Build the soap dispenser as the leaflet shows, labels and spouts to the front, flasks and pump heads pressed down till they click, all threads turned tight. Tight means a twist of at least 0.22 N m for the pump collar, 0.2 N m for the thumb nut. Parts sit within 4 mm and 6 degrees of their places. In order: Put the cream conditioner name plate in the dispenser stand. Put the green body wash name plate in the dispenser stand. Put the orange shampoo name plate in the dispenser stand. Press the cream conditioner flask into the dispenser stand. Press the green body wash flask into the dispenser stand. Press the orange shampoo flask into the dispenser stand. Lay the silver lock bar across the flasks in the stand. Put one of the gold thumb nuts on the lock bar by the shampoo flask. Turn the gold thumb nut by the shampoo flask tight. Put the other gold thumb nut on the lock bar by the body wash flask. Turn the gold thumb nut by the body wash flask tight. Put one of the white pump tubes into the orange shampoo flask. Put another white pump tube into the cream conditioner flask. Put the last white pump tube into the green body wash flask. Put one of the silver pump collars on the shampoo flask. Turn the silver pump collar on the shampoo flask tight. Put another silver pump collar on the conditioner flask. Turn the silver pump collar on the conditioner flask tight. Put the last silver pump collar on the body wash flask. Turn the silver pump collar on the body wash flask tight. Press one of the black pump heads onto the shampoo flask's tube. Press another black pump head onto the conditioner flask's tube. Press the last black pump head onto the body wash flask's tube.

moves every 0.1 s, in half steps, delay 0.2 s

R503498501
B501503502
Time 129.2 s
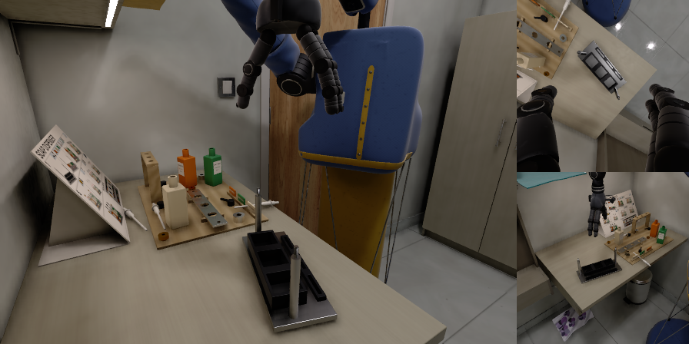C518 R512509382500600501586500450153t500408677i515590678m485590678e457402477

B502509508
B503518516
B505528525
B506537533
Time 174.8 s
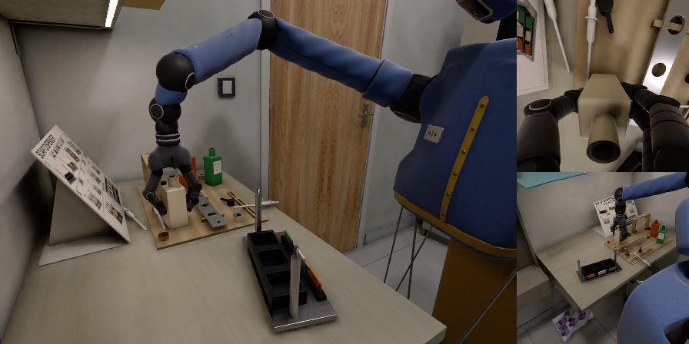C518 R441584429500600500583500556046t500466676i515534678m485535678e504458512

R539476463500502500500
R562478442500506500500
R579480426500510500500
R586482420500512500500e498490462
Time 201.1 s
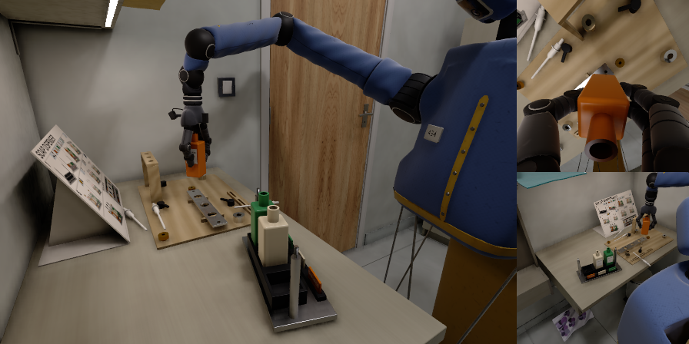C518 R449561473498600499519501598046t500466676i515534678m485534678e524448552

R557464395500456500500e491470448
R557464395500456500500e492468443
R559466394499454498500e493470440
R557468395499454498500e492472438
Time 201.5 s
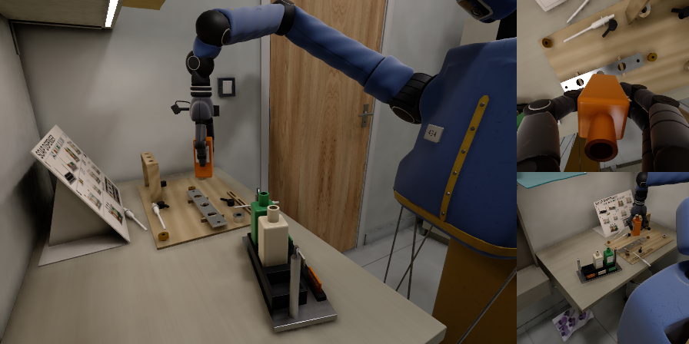C518 R461553450498600499485501599046t500466676i515534678m485534678e523440540

R557468395500454500500e492472434
R557468395500456500500e493472431
R558470392500454500500e495474428
R557472395500454500500e498474424
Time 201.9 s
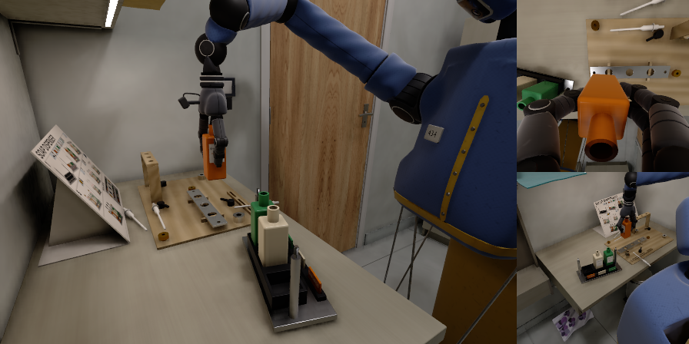C518 R473547427499600499452500588046t500466676i515534678m485534678e522433524

R557474395500452500500e500476423
R557476395499452498500e501476420
R559478394499452498500
R559478394500450500500
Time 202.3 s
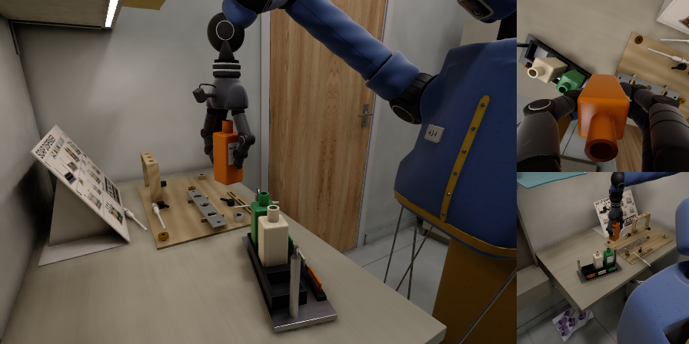C518 R485542404499600499424500565046t500466676i515534678m485534678e522426506

R562484395500448500500
R562490395500446500500
R560502400500444500500
R559514403500442500500e513494409
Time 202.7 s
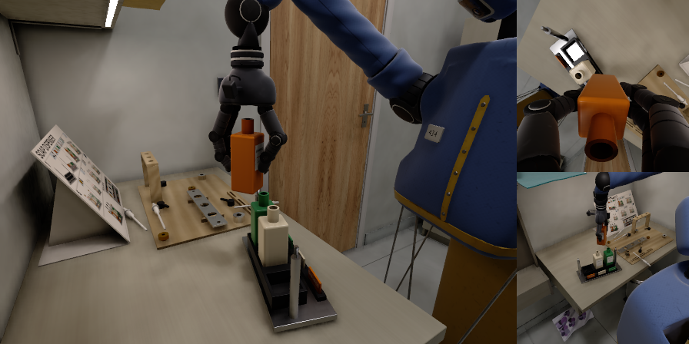C518 R497539382500600500405500531046t500466676i515534678m485534678e524421486

R551534418500446500500
R543552436500454500500
R533578455499464498500
R522594470499472498500
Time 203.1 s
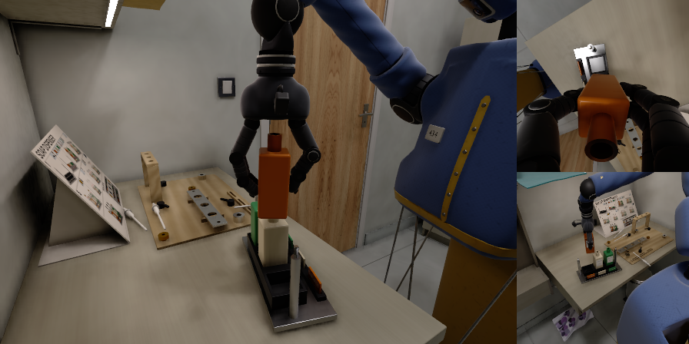C518 R508546364500600501400500492046t500466676i515534678m485534678e526421468

R512596484500482500500
R508586494498492501500
R504564500
R504540500
